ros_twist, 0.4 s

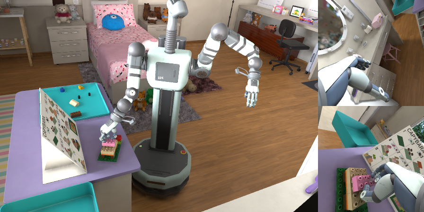R 592 -233 859, 3 -3 -100, 72 -69 4, 15, tips 14 20 91, 14 58 92, 6 36 57, -8 35 50. L 324 460 1040, 0 0 -100, -100 0 0, 81, tips 13 10 103, 18 -89 104, 3 -90 105, -11 -90 102. Base. Camera 1516 100 1688, -84 -8 -53, -14 99 6

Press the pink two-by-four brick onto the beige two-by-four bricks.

right_twist: {linear: {x: -0.004, y: -0.001, z: -0.012}, angular: {x: 0.00, y: 0.01, z: -0.01}}
right_gripper: {position: 0.012}
right_thumb: {thumb_x: 0.000, thumb_y: 0.000, thumb_z: 0.000}
right_index: {index_x: 0.000, index_y: 0.000, index_z: 0.000}
right_middle: {middle_x: 0.000, middle_y: 0.000, middle_z: 0.000}
right_ring: {ring_x: 0.000, ring_y: 0.000, ring_z: 0.000}
left_twist: {linear: {x: 0.000, y: 0.001, z: 0.000}, angular: {x: 0.00, y: 0.00, z: 0.00}}
left_gripper: {position: 0.081}
left_thumb: {thumb_x: 0.000, thumb_y: 0.000, thumb_z: 0.000}
left_index: {index_x: 0.000, index_y: 0.000, index_z: 0.000}
left_middle: {middle_x: 0.000, middle_y: 0.000, middle_z: 0.000}
left_ring: {ring_x: 0.000, ring_y: 0.000, ring_z: 0.000}
cmd_vel: {linear: {x: 0.000, y: 0.000}, angular: {z: 0.000}}
